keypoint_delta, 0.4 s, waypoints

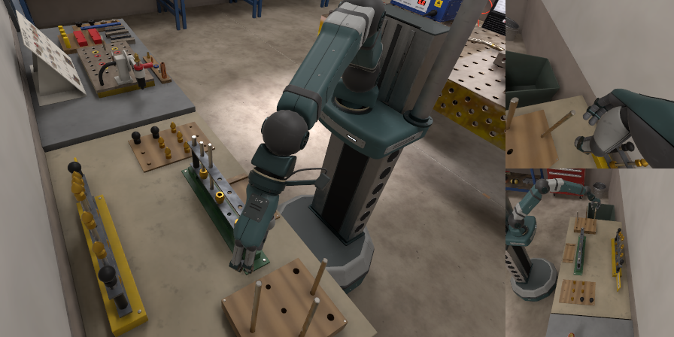R 28 533 327, 0 100 1, -49 1 -87, 33, tips 15 23 124, 24 70 125, 6 70 125. Base. Camera 837, 4 69 72, 100 -5 0

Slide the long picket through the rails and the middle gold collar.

R514503461500502502499500492t500500500i500500500m500500500 B500500500
